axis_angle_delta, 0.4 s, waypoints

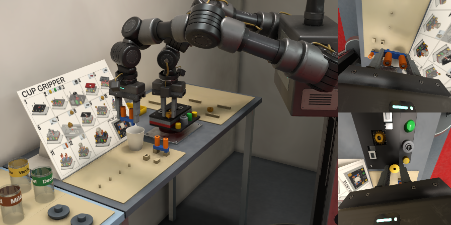R 538 56 97, 0 0 -100, -96 27 0, 25. L 661 219 150, 0 0 -100, 88 -47 0, 55. Base. Camera 455 1579 728, 5 -92 -38, -100 -5 0

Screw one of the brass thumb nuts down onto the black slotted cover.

right position: -0.1 0.0 -0.1; rotation: 0.00 0.00 -1.00 52.8; gripper: 1.4
left position: 0.0 0.0 0.0; gripper: 4.9
base: 0.0 0.0 0.0
